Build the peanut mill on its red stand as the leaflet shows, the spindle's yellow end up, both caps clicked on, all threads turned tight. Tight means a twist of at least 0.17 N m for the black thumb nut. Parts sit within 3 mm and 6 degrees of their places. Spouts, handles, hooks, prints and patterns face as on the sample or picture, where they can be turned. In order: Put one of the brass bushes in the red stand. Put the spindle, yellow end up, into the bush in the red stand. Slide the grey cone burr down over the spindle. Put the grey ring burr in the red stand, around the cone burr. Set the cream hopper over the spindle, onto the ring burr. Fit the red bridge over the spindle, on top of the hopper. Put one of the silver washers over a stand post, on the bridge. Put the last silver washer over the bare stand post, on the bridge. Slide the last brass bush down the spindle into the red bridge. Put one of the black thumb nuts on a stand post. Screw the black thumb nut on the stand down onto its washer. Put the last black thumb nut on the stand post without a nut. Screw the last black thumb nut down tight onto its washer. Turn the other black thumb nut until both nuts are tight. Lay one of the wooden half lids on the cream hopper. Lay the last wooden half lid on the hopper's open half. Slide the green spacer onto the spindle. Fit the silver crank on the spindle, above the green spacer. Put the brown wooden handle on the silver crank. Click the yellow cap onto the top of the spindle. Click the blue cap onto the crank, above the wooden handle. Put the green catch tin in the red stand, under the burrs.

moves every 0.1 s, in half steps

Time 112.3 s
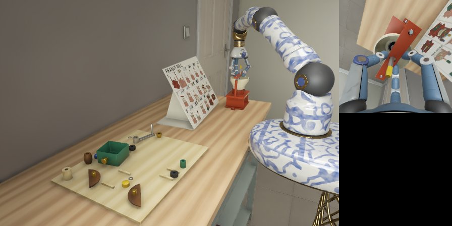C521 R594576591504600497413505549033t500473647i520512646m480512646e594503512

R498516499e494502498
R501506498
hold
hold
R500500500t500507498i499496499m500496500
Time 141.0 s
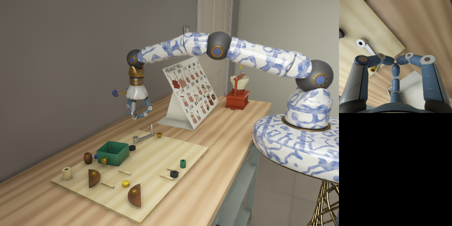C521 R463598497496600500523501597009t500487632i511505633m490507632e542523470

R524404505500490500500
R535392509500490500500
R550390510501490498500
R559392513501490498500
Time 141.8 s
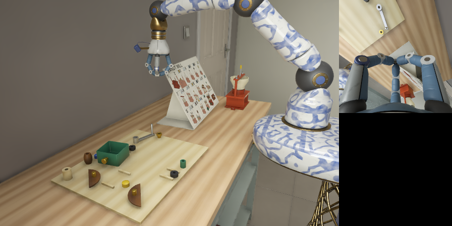C521 R486557503495600500508500600009t500487632i511505633m490507632e563488468

R593418530499490497500
R594426533499490497500
R596432534501490498500
R597434538501490498500
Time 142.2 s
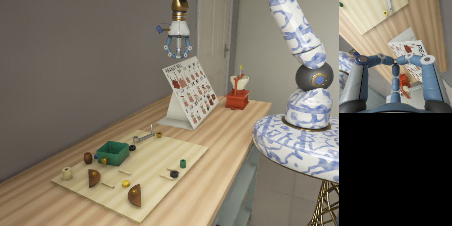C521 R509538511495600500499500600009t500487632i511505633m489507632e580475467

R602436542499490497500
R602442547499488497500
R601448548501490498500
R602450553501490498500
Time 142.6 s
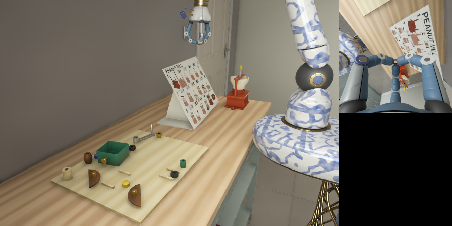C521 R529527519495600500491500600009t500487632i511505633m489507633e595469468

R602454557501490498500t500503499i495499497m504496496
R600460563499490497500
R601464567499490497500
R598470570501490498500
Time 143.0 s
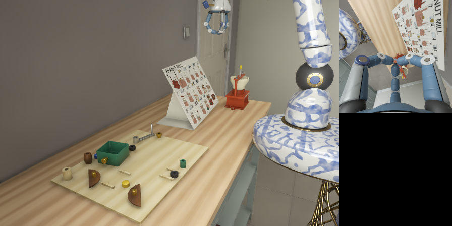C521 R554517535496600499482500598009t500487633i510506632m489506632e603467469

R597476572501490498500
R593480577501490498500
R591486583501490498500
R587494588501490498500
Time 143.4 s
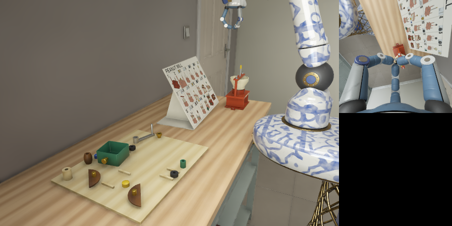C521 R574513552496600499475500597009t500487633i510506632m489506632e604468476

R583504593503490499500t500504497i496497498m503498498
R576514594502490501500
R569524596500490500500
R561536600501490498500
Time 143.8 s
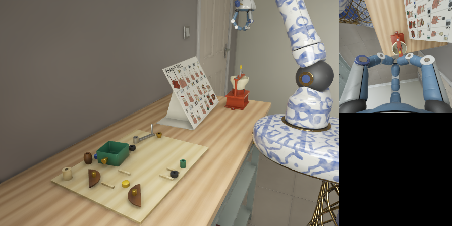C521 R589516570496600498468500595009t500487633i510506633m489506632e601475494

R551552598503490499500
R544564593503490499500
R534578585503488499500
R527592576502488501500
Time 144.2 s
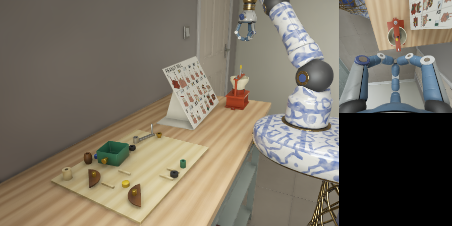C521 R600530591497600498460501592009t500487633i510506633m490506632e604489513

R519602563502490501500i497496497
R513608552503490499500
R505612538503490499500
R502608524502492501500e481522510
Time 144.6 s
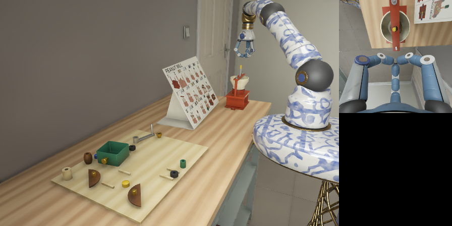C521 R604557603497600497452501588009t500487633i511505633m489506632e605499523

R500596513502492501500
R496576505502494501500
R497548501
R498528499
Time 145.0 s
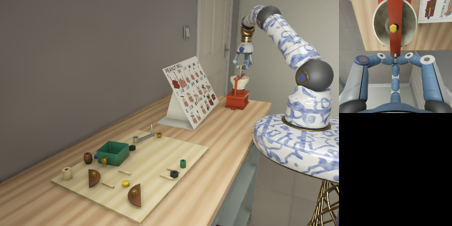C521 R604571604496600498449500586009t500487633i511505633m489506632e603502524

R498514499
hold
hold
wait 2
R499500497499500497500
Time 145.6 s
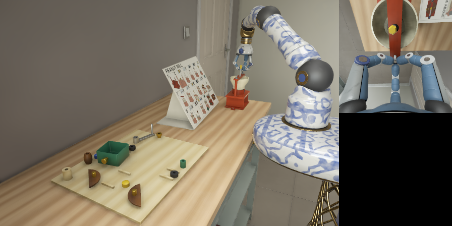C521 R604572604496600498449500586009t500487633i511505633m489506632e602502524

R498502495498500495500
R499504497
R501506503498498499500
R502506505
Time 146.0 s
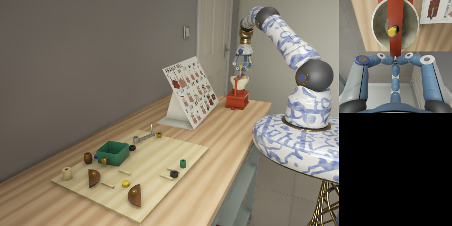C521 R604573604498600497449502586009t500487633i511505633m489506632e601503525

R502508505500500500500
R500508500
R499510497t500504497i496498497m502497499
hold
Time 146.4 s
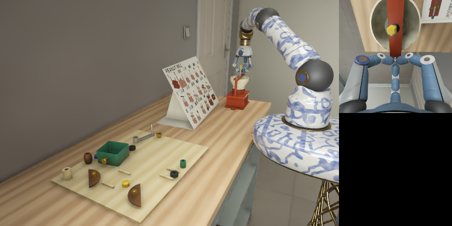C521 R604575604498600497449502586009t500487633i511505633m489506632e601504525

R500502500
hold
hold
R500502500499500504500t500502498i497498498m502499498
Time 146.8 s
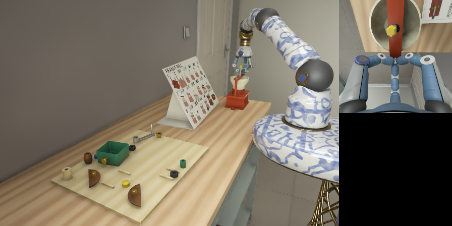C521 R604576604498600497449502586009t500488632i511506633m488505633e601504525

R500502500499500508500
R500504500499500508500
R498508499t500502499
R498506499499500502500
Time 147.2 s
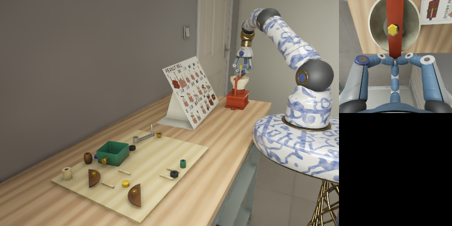C521 R604577604494600496449500586009t500488632i511505633m488505632e603504526

hold
Rm504500498
hold
R500500500i498499499m503500499
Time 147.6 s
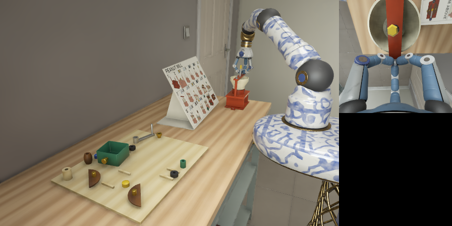C521 R603577604493600496449500586009t500487632i510505633m488505632e603504526

Rt500501500i499500500m501500500
Rt500499500i501500500m499500500
Rt500498500i501501500
Rt500497500i502501500m498501500
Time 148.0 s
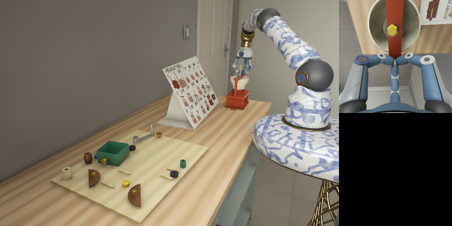C521 R603577604493600496449500586010t500487632i511506633m488505632e603504526

Rt500495500i505503500m496503500
Rt500495500i506504500m495504500
hold
Rm498502500
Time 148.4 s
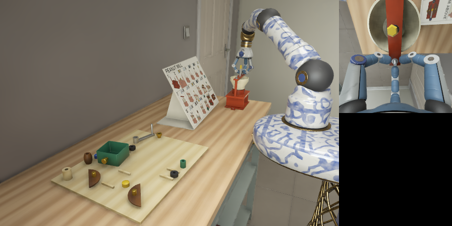C521 R603577604493600496449500586022t500481632i516509633m483509632e603504526

Rt500499500
R500498500
R500488500
R500476500
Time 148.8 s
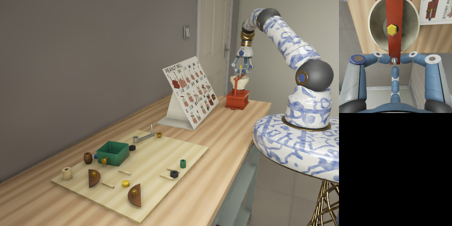C521 R603575604493600496449500586024t500480632i517510633m483510632e603504526

R501458498
R501442498
R499442491
R497450480500498500500t500497500i502501499m498502500
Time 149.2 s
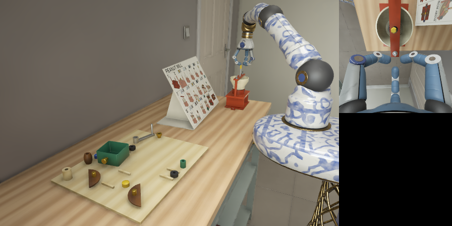C521 R603564603493600496448500586024t500480632i517510633m482510632e604501524

R490458452500494500500t500495500i504502499m496503500
R485466426501492498500i504502500
R475474407501492498500
R465482399500492500500
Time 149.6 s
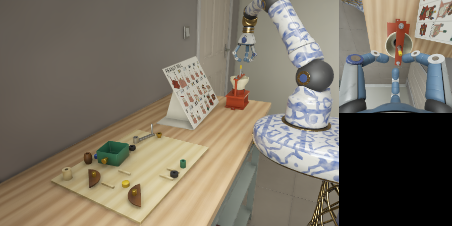C521 R599557586494600497444499583033t500476632i521512632m479512632e601486509

R457490399498492499500
R452494399499492497500
R446496405501492498500
R439498407500492500500
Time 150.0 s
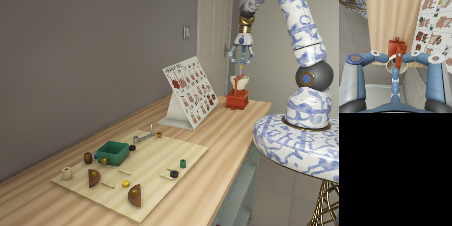C521 R588556564495600498439498579033t500476632i521512632m479512633e601473489

R435502410498492499500
R431504415499494497500
R426506417499494497500
R427506420498494499500
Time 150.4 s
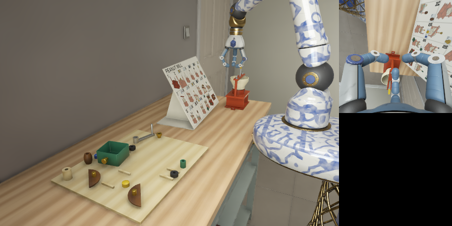C521 R572557546497600498435499576033t500476632i521512632m479512633e604468476

R424506423500494500500
R422508424500492500500
R422510424498492499500
R418510427500494500500
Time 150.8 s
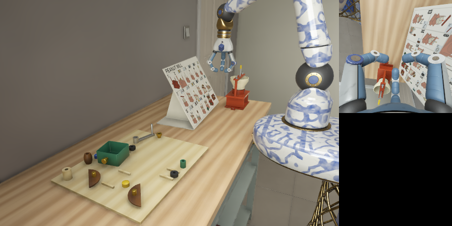C521 R555559529498600498431500572033t500476632i521512632m479512633e604467470

R420510429500494500500
R418512429500494500500
R415514430500494500500
R414516432500492500500e460510487
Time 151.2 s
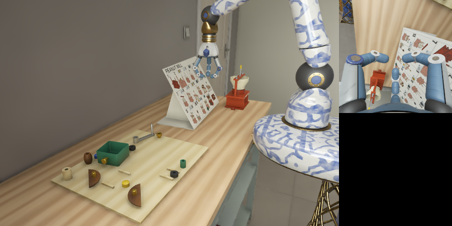C521 R536562513498600499428500569033t500476632i521512632m479512633e599468468

R414518434499492502500
R413520436499494502500
R412524439500494500500
R412526444500492500500
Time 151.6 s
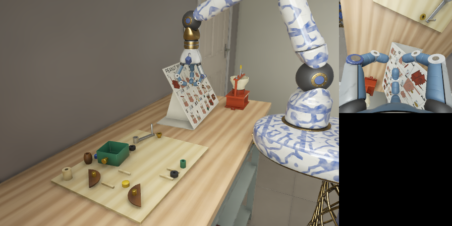C521 R517567499499600499424500565033t500476632i521512632m479512633e587472466

R411530446502492501500
R412534450502492501500
R410540454500492500500
R413548459500492500500
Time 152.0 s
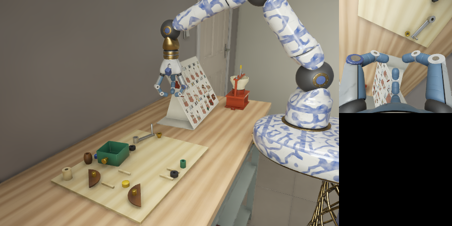C521 R500573489500600499421501561033t500476632i521512632m479512633e571480464

R425562468501492503500
R441570476501492503500
R464578487
R484584496499498502500
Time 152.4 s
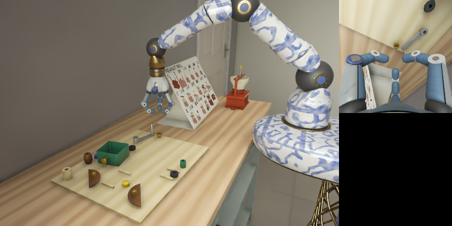C521 R486591483501600500418500557033t500476632i521512632m479512633e558492463

R497576503
R500564504
R501544503
R502526501
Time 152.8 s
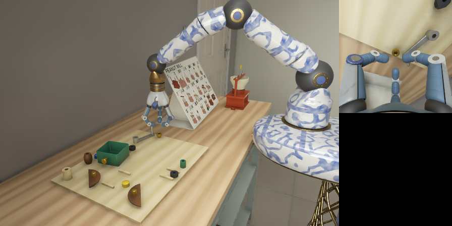C521 R486604483500600500418500557033t500476632i521512632m479512633e554498465

hold
R500504500
hold
hold
hold
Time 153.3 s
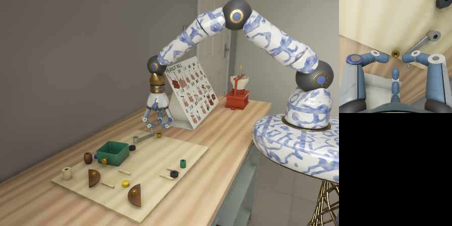C521 R486605483500600500418500557033t500476632i521512632m479512633e553498465

R500510500
R499522502
R499534502500498500500
R500536500
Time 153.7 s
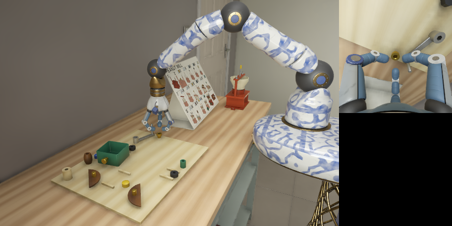C521 R486609483500600500418500557033t500476632i521512632m479512633e552501465

R500530500
R500518500
R500508500
hold
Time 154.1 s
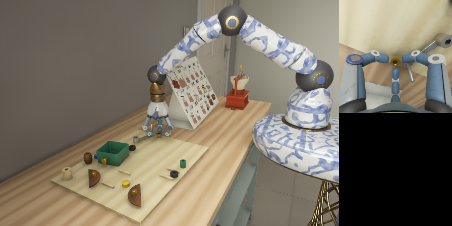C521 R486614483500600500417500556033t500476632i521512632m479512633e550503466

hold
Rt500504500i498499500m502499500
Rt500506500i496498500m504497500
Ri496498500
Rt500503500i496498500m504498500
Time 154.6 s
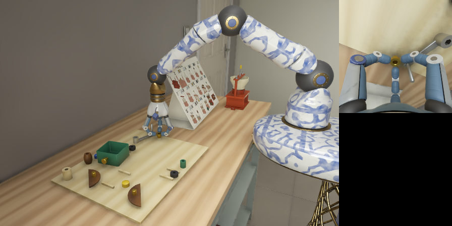C521 R486614483500600500417500556025t500481632i518510633m482510633e550503466

Rt500503500i496498500m504498500
Ri496498500m504498500
Rt500503500i496498500m504498500
Rt500499500i496498500m501500500
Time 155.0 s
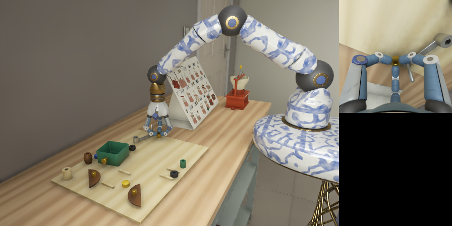C521 R486614483500600500417500556018t500483633i515508633m485509633e550503466

Rt500502498i496497497m505497497
Rm505497496
R502500501t500504499i496498497m505497497
R502492501
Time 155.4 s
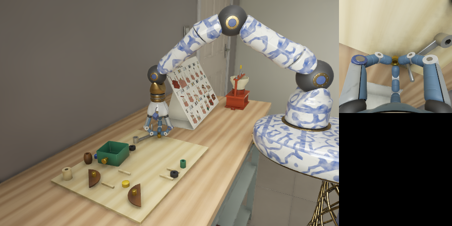C521 R486613483500600500417500556017t500483632i514507632m486508632e550503466

R500480500i495498498m505496497
R500464500t500504497i494497497m506496496
R500452500
R500458500t500506496i493496495m507495495
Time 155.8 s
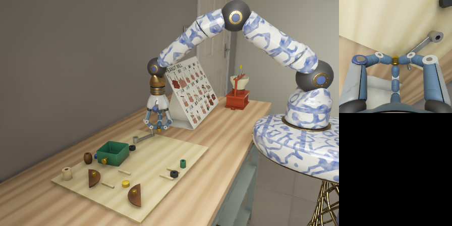C521 R486605483500600500417500556016t500483633i513508633m486508632e553499465

R500468500
R500484500t500507496i492495494m509495495
Rt500507495i491494493m510495494
hold
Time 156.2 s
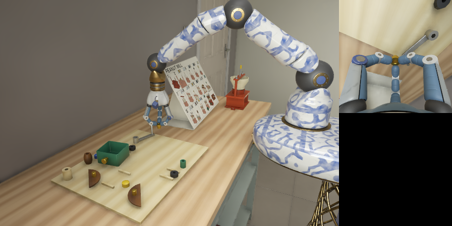C521 R486603483500600500417500556016t500483633i514507633m486508633e554497465

hold
R500488500
R502476501500502500500
R512462502500504500500
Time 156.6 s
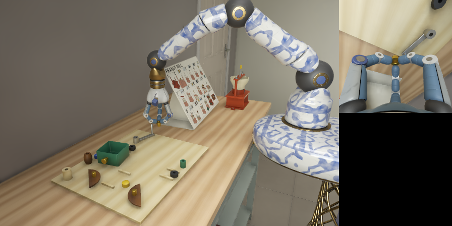C521 R486599484500600500418500557016t500483632i514507633m486508633e555496465

R525450507500508500500m509493493
R547442517500514500500
R569440528500516500500
R582444537501518498500t500508495i490495493m510493492
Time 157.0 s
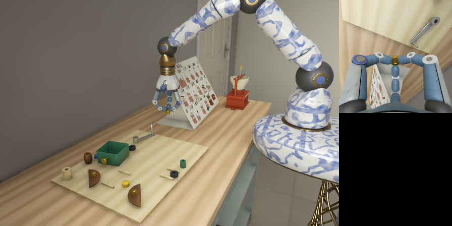C521 R498587488499600500424499565016t500483632i514507633m486508633e565486464

R587450541501520498500t500509495i488494492m512492491
R588456545498520499500t500510494i487493491m513491490
R586458549498518499500i487493490
R587460554501518498500t500510493
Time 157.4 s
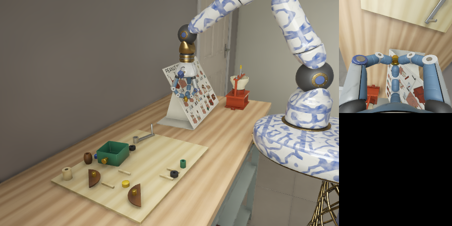C521 R517577498498600500434499575016t500483633i514507633m486508633e580475466

R586464556501518498500
R587466560499518497500
R584466561499516497500
R581470562501516498500
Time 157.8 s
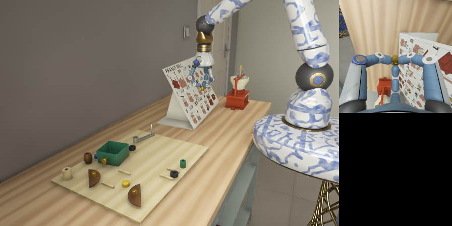C521 R535569511499600500444499583016t500483633i514507633m486508633e593469467

R581470564501516498500
R578472565500514500500
R577472567500514500500
R579472570501516498500
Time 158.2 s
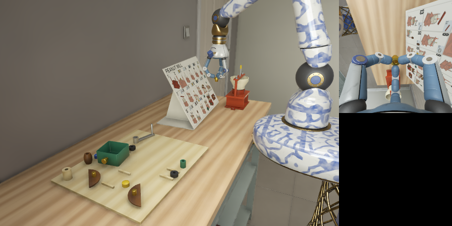C521 R553563526498600500454499589016t500483633i514507633m486508633e602467468

R576474571501516498500
R573476572500514500500
R573474574500514500500
R571474573501514498500
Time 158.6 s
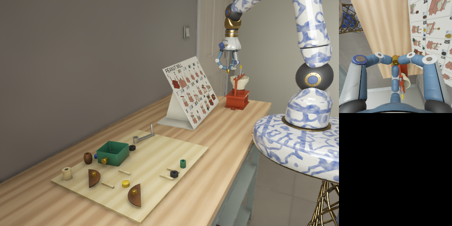C521 R569557542498600500465500594016t500483633i514507633m486508633e605467472

R570476575501516498500
R567476578500516500500e480514535
R564476581500516500500
R560478586501518498500
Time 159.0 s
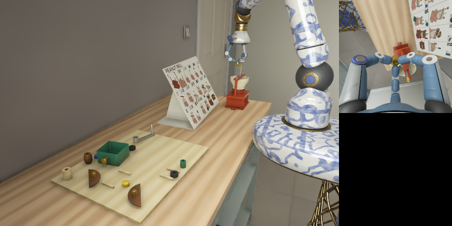C521 R584552559498600499477500597016t500483633i514507633m486508633e601470480

R556480589501518498500
R547482592500518500500
R540486594502520501500
R528498585502520501500i487493491m513490489
